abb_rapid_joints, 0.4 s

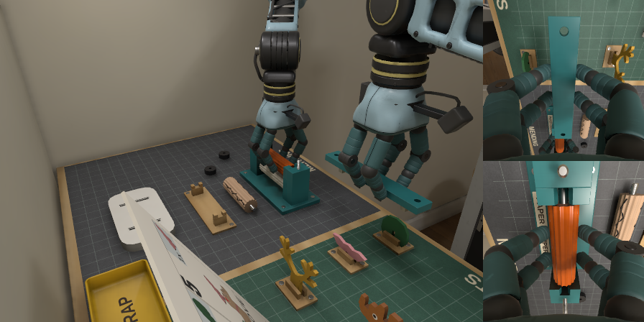R joints 64 41 -101 108 62 -71 54, 378 -132 67, 0 0 -100, 95 32 0, 27, tips 18 -21 130, 19 22 130, -19 22 131, -19 -21 131. L joints 44 48 -73 134 -124 97 98, 300 126 160, 0 0 -100, 95 33 0, 19, tips 19 17 130, 19 -17 130, -19 -18 130, -19 17 130. Torso joints 815. Base. Camera 534 510 411, -11 -88 -46, -99 14 -3
T_ROB_R: MoveAbsJ [64.4,41.3,-100.8,107.8,61.6,-70.8,54.4], vmax, fine, tool0;
T_ROB_R: g_MoveTo 26.9;
T_ROB_R: Set_thumb [18.2,-21.0,129.7];
T_ROB_R: Set_index [18.6,22.1,130.4];
T_ROB_R: Set_middle [-18.6,22.3,130.7];
T_ROB_R: Set_ring [-18.6,-20.9,130.9];
T_ROB_L: MoveAbsJ [44.4,47.6,-73.1,133.6,-123.9,96.5,98.4], vmax, fine, tool0;
T_ROB_L: g_MoveTo 18.8;
T_ROB_L: Set_thumb [18.6,17.5,130.1];
T_ROB_L: Set_index [18.6,-17.5,130.3];
T_ROB_L: Set_middle [-18.6,-17.5,130.4];
T_ROB_L: Set_ring [-18.6,17.4,130.3];
Set_torso [814.7];
Set_base [0.0,0.0,0.0];

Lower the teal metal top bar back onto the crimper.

T_ROB_R: MoveAbsJ [64.3,41.3,-100.8,107.7,61.6,-70.7,54.3], vmax, fine, tool0;
T_ROB_R: g_MoveTo 33.0;
T_ROB_R: Set_thumb [18.2,-23.7,129.4];
T_ROB_R: Set_index [18.6,25.3,130.3];
T_ROB_R: Set_middle [-18.6,25.7,130.6];
T_ROB_R: Set_ring [-18.6,-25.7,130.6];
T_ROB_L: MoveAbsJ [44.4,47.6,-73.0,133.7,-123.9,96.6,98.4], vmax, fine, tool0;
T_ROB_L: g_MoveTo 4.0;
T_ROB_L: Set_thumb [18.6,-9.9,116.7];
T_ROB_L: Set_index [18.6,26.0,97.1];
T_ROB_L: Set_middle [-18.6,26.2,97.1];
T_ROB_L: Set_ring [-18.6,-24.7,99.9];
Set_base [-0.1,-0.1,0.0];
